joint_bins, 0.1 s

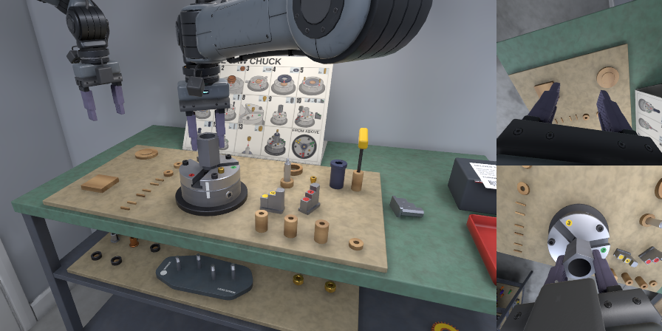R joints -6 8 -54 99 18 -89 6, 253 7 143, 0 0 -100, 51 -86 0, 43. L joints 18 56 -50 101 -68 -37 0, 330 330 160, 0 0 -100, 91 -40 0, 62. Torso joints 786. Base. Camera -302 -285 382, 85 31 -43, 33 -94 -2

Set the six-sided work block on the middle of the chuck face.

127 127 129 125 128 131 127 91 128 128 128 128 128 128 128 168 128 128 128 128
